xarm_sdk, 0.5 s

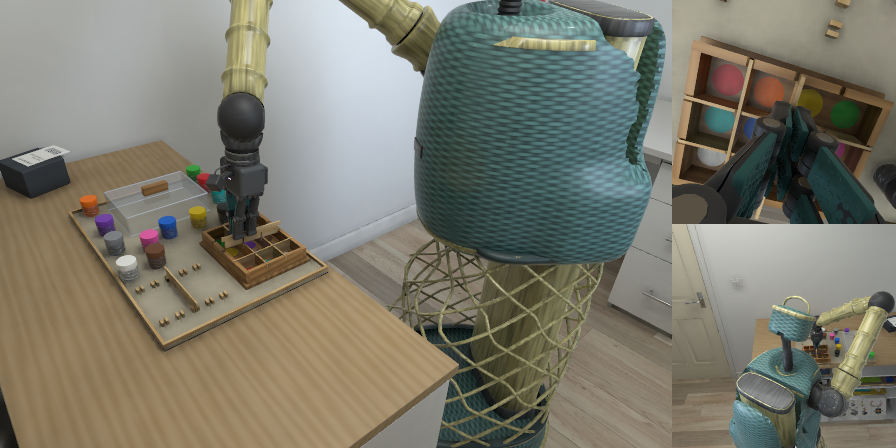R 584 123 78, 7 4 -100, 55 -83 0, 2. Base. Camera 494 992 623, -10 -84 -53, -99 11 2
arm.set_servo_cartesian([583.5, 122.7, 78.5, 179.8, -4.8, 33.4])
arm.set_gripper_position(17)
base.move(0.0, 0.0, 0.0)

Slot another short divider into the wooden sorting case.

arm.set_servo_cartesian([582.0, 121.7, 66.3, 179.7, -4.3, 33.4])
arm.set_gripper_position(0)
